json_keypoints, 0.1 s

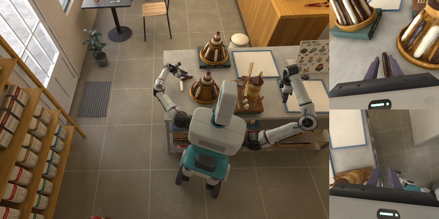R 381 -366 391, 1 -26 -97, -100 -4 0, 32. L 663 373 56, 47 -56 -68, -77 -64 -1, 37. Base. Camera -625 44 1565, 48 22 -85, 35 -94 -4
{"right": {"points": [379.7, -334.9, 506.5, 406.7, -364.6, 390.5, 354.9, -366.7, 390.6]}, "left": {"points": [606.5, 440.5, 138.0, 641.3, 355.0, 56.2, 685.1, 391.5, 56.5]}, "base": [0.0, 0.0, 0.000]}

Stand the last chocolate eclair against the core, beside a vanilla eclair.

{"left": {"points": [610.0, 433.0, 120.1, 645.7, 347.6, 38.5, 688.9, 384.9, 38.3]}}
